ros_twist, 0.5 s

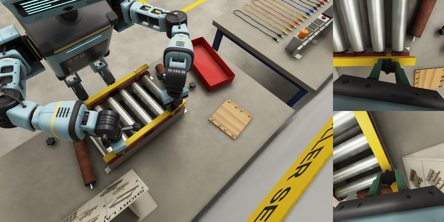R 615 -145 946, 0 0 -100, 99 -16 0, 33. L 615 143 948, 0 0 -100, 23 97 0, 33. Base. Camera 922 -191 1716, -35 34 -87, 65 76 3

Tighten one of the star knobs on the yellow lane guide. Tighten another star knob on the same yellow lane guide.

right_twist: {linear: {x: 0.000, y: -0.001, z: -0.001}, angular: {x: 0.00, y: 0.00, z: 0.08}}
right_gripper: {position: 0.052}
left_twist: {linear: {x: 0.001, y: 0.000, z: 0.001}, angular: {x: 0.00, y: 0.01, z: 0.08}}
left_gripper: {position: 0.052}
cmd_vel: {linear: {x: 0.000, y: 0.000}, angular: {z: 0.000}}
